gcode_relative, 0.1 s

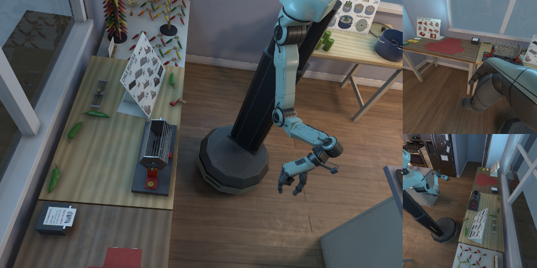R 559 407 248, 42 28 -86, 55 -84 0, 26, tips 20 25 149, 20 88 150, 8 52 89, -13 49 79. Base. Camera 1299 290 1352, -52 -25 -81, -61 78 15

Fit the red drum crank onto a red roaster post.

G91 G1 X0.0 Y1.1 Z-0.1 A0.0 B0.0 C0.0 S26.2
M100 (base) 0.0 0.0 -1.1
